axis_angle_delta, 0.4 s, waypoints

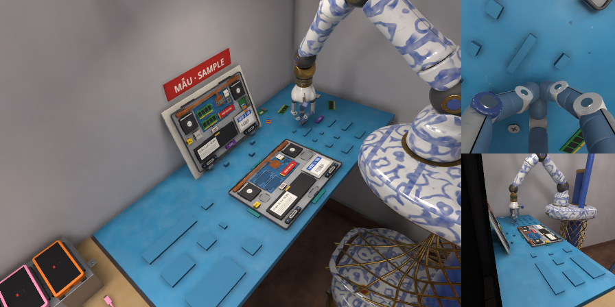R 507 -56 58, 0 0 -100, 100 10 0, 0, tips 0 -6 147, 7 4 148, -7 4 147. Base. Camera 4 794 775, 56 -49 -67, -74 -67 -12

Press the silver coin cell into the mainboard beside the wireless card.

position: 0.7 -2.6 -0.3; rotation: -0.01 0.00 -1.00 3.8; gripper: 2.0; thumb: 0.0 -1.3 0.0; index: 1.0 0.6 -0.1; middle: -0.9 0.6 0.0
base: 0.0 0.0 0.0
